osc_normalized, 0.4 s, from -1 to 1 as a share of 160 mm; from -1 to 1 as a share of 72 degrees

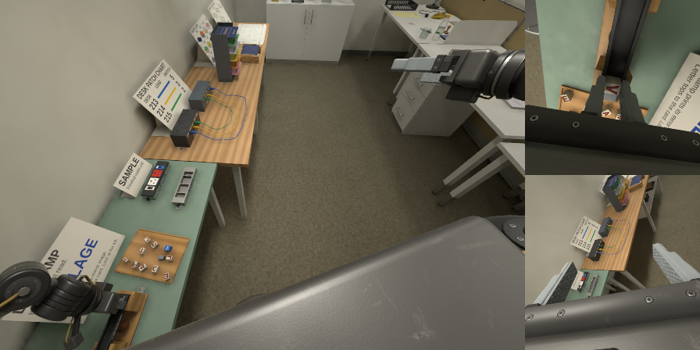R 419 -454 640, 91 18 -36, 4 -93 -37, 110. L 313 385 107, 0 -1 -100, 38 92 0, 21. Camera 120 -24 844, 57 -19 -80, -32 -95 0

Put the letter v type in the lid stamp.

[0.000, 0.000, 0.000, 0.000, 0.000, 0.000, -1.00, 0.003, -0.001, 0.000, 0.000, 0.000, 0.000, 0.38]
